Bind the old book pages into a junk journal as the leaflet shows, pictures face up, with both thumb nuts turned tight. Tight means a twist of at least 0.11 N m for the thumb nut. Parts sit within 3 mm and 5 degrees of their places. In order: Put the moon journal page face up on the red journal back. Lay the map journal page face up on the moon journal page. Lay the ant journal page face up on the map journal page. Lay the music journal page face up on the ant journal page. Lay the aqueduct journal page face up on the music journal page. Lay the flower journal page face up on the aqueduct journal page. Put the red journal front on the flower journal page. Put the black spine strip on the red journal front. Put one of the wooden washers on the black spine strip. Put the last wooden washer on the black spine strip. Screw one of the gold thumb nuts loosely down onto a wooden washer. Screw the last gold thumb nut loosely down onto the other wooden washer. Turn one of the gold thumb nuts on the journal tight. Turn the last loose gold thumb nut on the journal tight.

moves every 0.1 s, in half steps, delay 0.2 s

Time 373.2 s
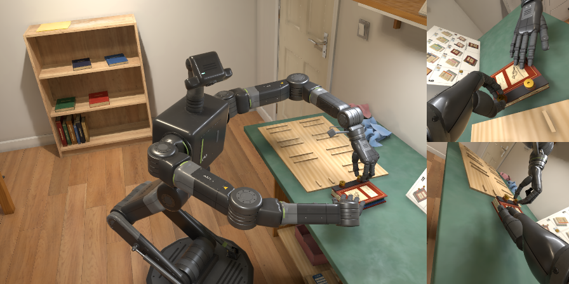C531 R598738504510597521537477590029t555604574i526643596m505653602r482645597l460623585e511687467 L625723549500600500458500591012t518467624i523439625m506441624r490457556l478459551e578669640

Lt500501500i500499500m500499500
Rm500479518 Lt500501500i500498500m500498500
Lt500501500i500497500m500497500
Lt500502500i500497500m500497500
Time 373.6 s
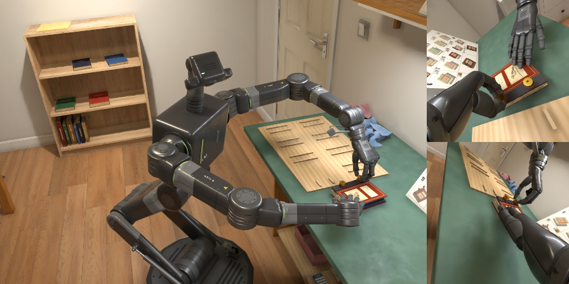C531 R598738504510597521537477590029t555604574i526643596m504653602r482645597l460623585e511687467 L625722549500600500460500592015t518469624i524438625m506441624r490457556l478459551e578668639

Lt499505500i500496500m500493500r500502502l500501501
Lt498505500i500496500m500494501r500501504l500501503
Lr500502507l501502507
Lt498501500r500501506
